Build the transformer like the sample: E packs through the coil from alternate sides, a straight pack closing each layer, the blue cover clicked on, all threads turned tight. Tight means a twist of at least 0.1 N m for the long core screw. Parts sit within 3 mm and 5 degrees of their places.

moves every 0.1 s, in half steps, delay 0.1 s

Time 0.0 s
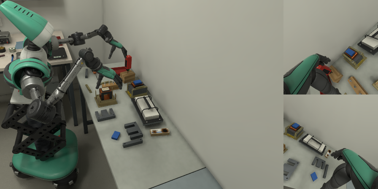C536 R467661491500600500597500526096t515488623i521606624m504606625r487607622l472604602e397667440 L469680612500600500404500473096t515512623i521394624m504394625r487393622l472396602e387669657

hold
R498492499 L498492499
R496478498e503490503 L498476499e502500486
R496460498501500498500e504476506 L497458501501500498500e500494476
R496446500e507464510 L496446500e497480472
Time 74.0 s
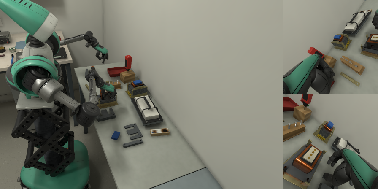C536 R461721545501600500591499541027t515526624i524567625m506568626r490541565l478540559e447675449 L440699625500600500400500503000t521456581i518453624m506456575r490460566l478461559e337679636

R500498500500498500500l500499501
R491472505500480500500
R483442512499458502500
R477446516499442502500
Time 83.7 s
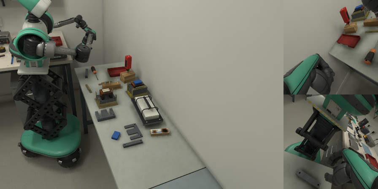C536 R389711656507600502402507481027t515526624i524567625m506568626r490540566l479539560e413662582 L401699713500600500400500503000t521456581i518453624m506456575r490460566l478461559e298679724

B500505500
B501495500
B501489500
B501490500
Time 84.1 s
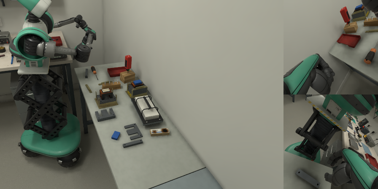C536 R390711655507600501402507481027t515526624i524567625m506568626r490540566l479539560e414662580 L402699711500600500400500503000t521456581i518453624m506456575r490460566l478461559e299679722

hold
hold
hold
hold
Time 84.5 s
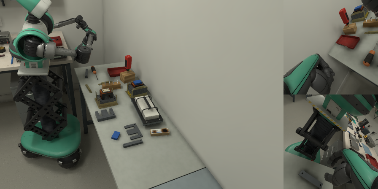C536 R390711654507600502402507481027t515526624i524567625m506568626r490540566l479539560e414662579 L402699710500600500400500503000t521456581i518453624m506456575r490460566l478461559e300679721

hold
hold
hold
hold
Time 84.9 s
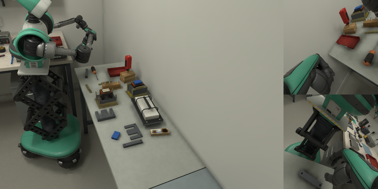C536 R391711653507600502402507481027t515526624i524567625m506568626r490540566l479539560e414662579 L403699709500600500400500503000t521456581i518453624m506456575r490460566l478461559e300679721

hold
hold
hold
hold
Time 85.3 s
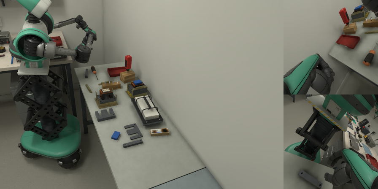C536 R391711653507600502402507481027t515526624i524567625m506568626r490540566l479539560e414662579 L403699710500600500400500503000t521456581i518453624m506456575r490460566l478461559e300679721

hold
hold
B500499500
B500497500
B501495500
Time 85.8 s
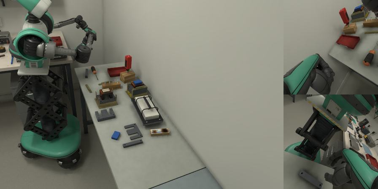C536 R391711653507600502402507481027t515526624i524567625m506568626r490540566l479539560e414662578 L403699709500600500400500503000t521456581i518453624m506456575r490460566l478461559e300679721

B501495500
B501496500
R497510505 B500502500
R493532515
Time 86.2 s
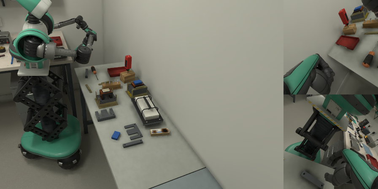C536 R392711651507600502402507481027t515526624i524567625m506568626r490540566l479539560e414662578 L404699707500600500400500503000t521456581i518453624m506456575r490460566l478461559e300679720

R488552525
R487558527
R493546515
R497522505
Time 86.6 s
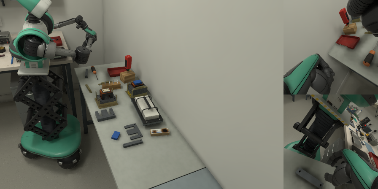C536 R389723657507600501402507481027t515526624i524567625m506568626r490540566l479539560e411667583 L403699709500600500400500503000t521456581i518453624m506456575r490460566l478461559e300679720

hold
hold
hold
hold
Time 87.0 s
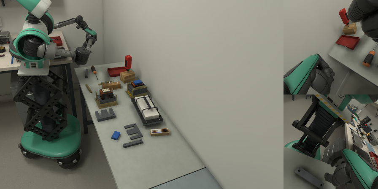C536 R389723657507600502402507481027t515526624i524567625m506568626r490540566l479539560e410667583 L403699709500600500400500503000t521456581i518453624m506456575r490460566l478461559e300679720

R510508493
R520520489500504500500
R531532486500506500500
R539540483500508500500
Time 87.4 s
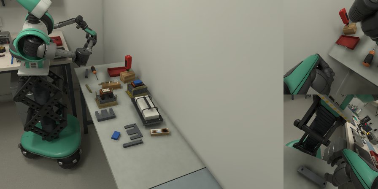C536 R393727655507600501402507483027t515526624i524567625m506568626r490540566l479539560e411669581 L403699709500600500400500503000t521456581i518453624m506456575r490460566l478461559e300679720

R539542483501508498500
R533542485501508498500e502508486
R520534489e501504494
R509526495500502500500
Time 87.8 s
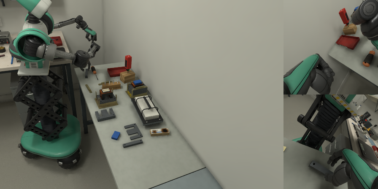C536 R400736652508600501401508488027t515526624i524567625m506568626r490540566l479539560e411671578 L403699709500600500400500503000t521456581i518453624m506456575r490460566l478461559e300679720

R500524500
R499520502
R500512500
hold
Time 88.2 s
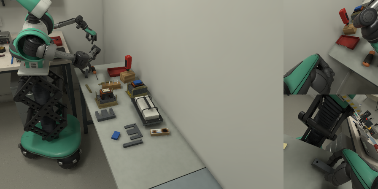C536 R400740652508600501401508488027t515526624i524567625m506568626r490540566l479539560e410673579 L403699709500600500400500503000t521456581i518453624m506456575r490460566l478461559e300679720

hold
hold
Rt500502500i500497500m500496500
Rt500505500i500495500m500494500
Ri500495500m500494500
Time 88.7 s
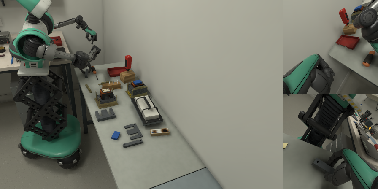C536 R400740652508600501401508488022t515528624i524565625m506565626r490540566l479539560e410673579 L403699709500600500400500503000t521456581i518453624m506456575r490460566l478461559e300679720

Rt500504500i500495500m500494500
Rt500499500i500495500m500499499
Rt500505499i500497499m500496498
R500500500t502518494i499493497m500491496r500500498l500501498
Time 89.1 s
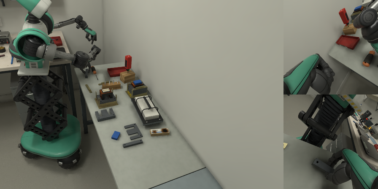C536 R400740652508600501401508488018t515529625i524561626m506562625r490540566l479539560e410673579 L403699709500600500400500503000t521456581i518453624m506456575r490460566l478461559e300679720

Rt503530488i498488495m500487494r500500497l500500497
Rt503532486i497486494m499485493r500500497
Ri497485494r500500497l501500497
Rt503530487m499484493r500500497
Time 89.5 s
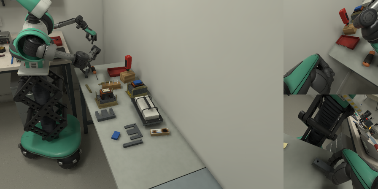C536 R400740652508600501401508488014t515532624i523561625m506561625r490540562l479539556e410673579 L403699709500600500400500503000t521456581i518453624m506456575r490460566l478461559e300679720

Rr500500497l501501498
Rr500500497l500500498
hold
R500498500r500501498l500500498
R500488500
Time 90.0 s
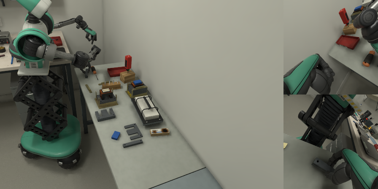C536 R400740652508600501401508488014t515532624i523561625m507561625r491540559l479539553e410673579 L403699709500600500400500503000t521456581i518453624m506456575r490460566l478461559e300679720

R501474498
R507452490501506498500r499501498l500501499
R514436474500514496500
R535446443498530490500
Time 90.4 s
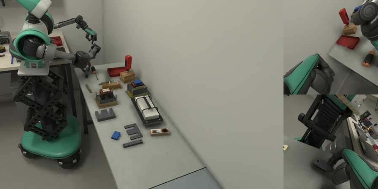C536 R401733651509600501401509492014t515532624i523561625m507561625r490541557l479540552e413669574 L403699709500600500400500503000t521456581i518453624m506456575r490460566l478461559e300679720

R553466419498544486500r500502499l500501499e533476390
R561478405499550484500e525474377
R562480403497552483500e513474381
R562480403494552484500e503476389
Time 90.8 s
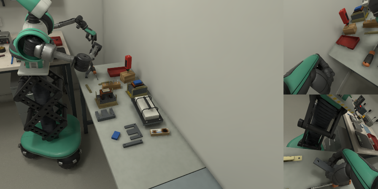C536 R414725631521598494406522527014t515532624i523561625m507561625r490543556l478541551e418664549 L403699708500600500400500503000t521456581i518453624m506456575r490460566l478461559e300679720

R563480406491552485500e494474398
R562482408490552484500e487474408
R564480408490552484500e483472417
R565482407489552486500e480474425
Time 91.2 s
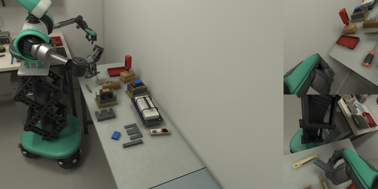C536 R426721612526595481423533555014t515532624i523561625m507561625r490543556l478541551e416659528 L403699709500600500400500503000t521456581i518453624m506456575r490460566l478461559e300679720

R565488407488552488500e477478435
R563504410485550489500e479482449
R560524417486546492500
R543538440490532493500
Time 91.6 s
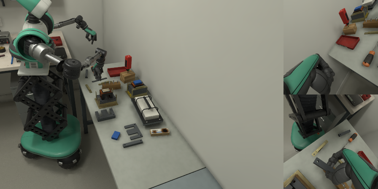C536 R440721592524590463452544576014t515532624i523561625m507561626r490543556l478541551e411655516 L403699708500600500400500503000t521456581i518453624m506456575r490460566l478461559e300679720

R525542465493518497500
R508528486496508498500
hold
hold
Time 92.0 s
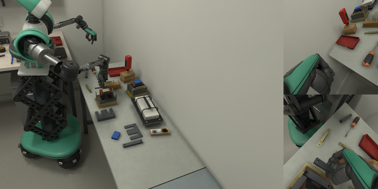C536 R444728585520588456463548580014t515532624i523561625m507561626r490543556l478541551e410657515 L403699709500600500400500503000t521456581i518453624m506456575r490460566l478461559e300679720

hold
hold
hold
R508510488495490497500
R513520475488482497500
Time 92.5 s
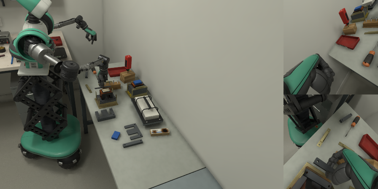C536 R444728585521587456462549579014t515532624i523561625m507561626r490543556l478541551e410657515 L403699709500600500400500503000t521456581i518453624m506456575r490460566l478461559e300679720

R513518471487484499500
R513512473494490499500
R508506477498496499500
R502502481
